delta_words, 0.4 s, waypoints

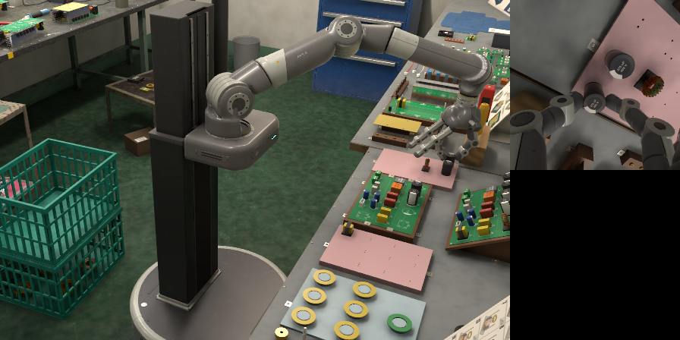R 648 824 1600, -6 100 0, -99 -6 -10, 27, tips 0 -27 176, 30 124 157, 0 23 178, -30 125 157. Base. Camera 881, 2 49 87, 100 -3 0

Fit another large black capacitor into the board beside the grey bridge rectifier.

R left 4 up 18 near 4 close 17t500506498i500488510m500491496r500488510
